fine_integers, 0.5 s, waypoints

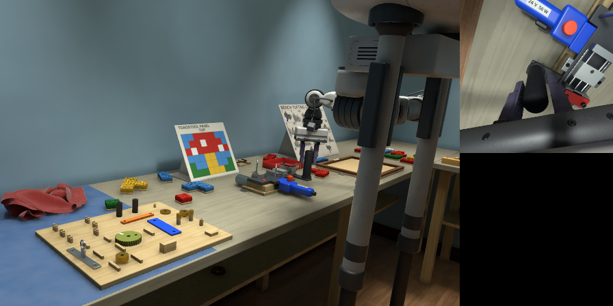R 524 -211 110, -1 1 -100, 70 72 0, 35. Base. Camera -254 925 397, 71 -68 -20, -68 -73 7
52422,-21115,10963,-11793,-29037,-69,3484,0,0,0

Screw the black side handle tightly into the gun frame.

52428,-21107,10966,3029,-31234,-50,3484,0,1,1
